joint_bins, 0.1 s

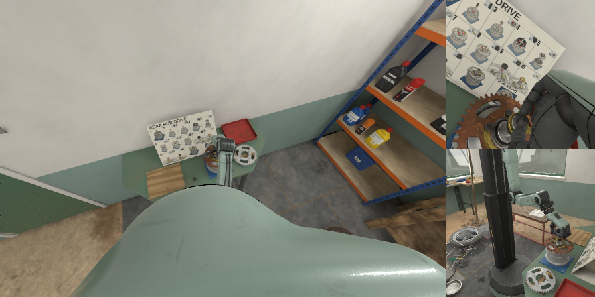R joints 17 4 106 11 -74 -18, 584 -98 187, 0 0 -100, 100 2 0, 11, tips 22 34 130, 24 76 131, 7 52 89, -13 48 79. Torso joints 826. Base. Head -14 58. Camera 97 -17 992, 52 -13 -84, -24 -97 0

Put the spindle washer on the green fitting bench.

128 128 130 128 126 128 0 128 128 128 128 128 128 128 128 128 128 128 128 128 128 128 128 128 128
